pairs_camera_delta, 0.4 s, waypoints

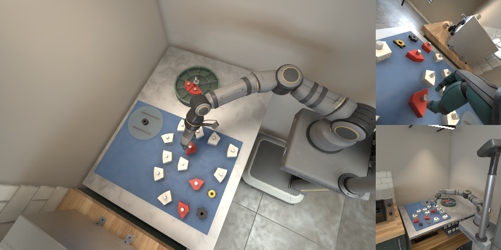R 7 82 791, 10 35 93, -63 75 -22, 16, tips 13 20 105, 12 59 105, 5 36 62. Base. Camera 855, -10 -36 -93

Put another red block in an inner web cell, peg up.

position x=+2 y=+12 z=+18 rotation rx=-0.2 ry=-0.2 rz=-0.1 thumb thumb_x=+0 thumb_y=+0 thumb_z=+0 index index_x=+0 index_y=+0 index_z=+0 middle middle_x=+0 middle_y=+0 middle_z=+0 | base forward=+0 left=+0 turn_left=+0.0
